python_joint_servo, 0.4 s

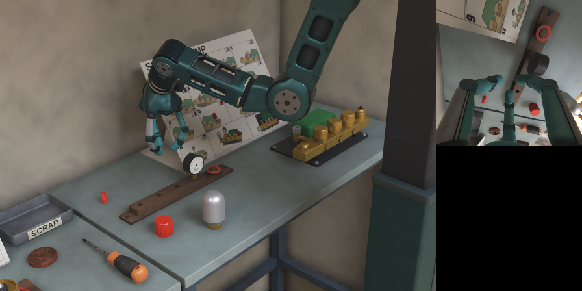R joints -30 13 98 -24 -79 -143, 467 173 109, 0 -1 -100, -99 15 0, 27, tips 0 -22 152, 19 11 152, -19 11 152. Torso joints 811. Base. Camera -556 896 707, 68 -59 -44, -67 -74 -3
arm.servo_j([-0.527, 0.225, 1.705, -0.427, -1.375, -2.501])
arm.gripper.move(0.027)
arm.move_thumb(0.000, -0.022, 0.152)
arm.move_index(0.019, 0.011, 0.152)
arm.move_middle(-0.019, 0.011, 0.152)
torso.move(0.811)
base.move(0.000, 0.000, 0.000)

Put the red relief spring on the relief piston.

arm.servo_j([-0.668, 0.418, 1.338, -0.432, -1.198, -2.444])
